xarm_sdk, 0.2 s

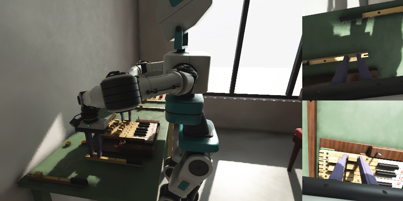R 386 -7 64, 0 0 -100, -100 -3 0, 36. L 411 329 57, 1 0 -100, 100 1 1, 25. Base. Camera 48 871 525, 19 -92 -34, -98 -20 -1
right.set_servo_cartesian([386.2, -6.8, 64.2, 179.8, -0.1, -88.5])
right.set_gripper_position(238)
left.set_servo_cartesian([411.4, 328.6, 57.0, 179.7, -0.2, 90.8])
left.set_gripper_position(165)
base.move(0.0, 0.0, 0.0)

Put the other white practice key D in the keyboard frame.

right.set_servo_cartesian([386.1, -25.3, 81.2, 180.0, 0.3, -88.5])
left.set_servo_cartesian([413.9, 313.5, 96.0, 179.8, -0.2, 90.8])
left.set_gripper_position(99)
base.move(-0.1, 0.0, 0.0)
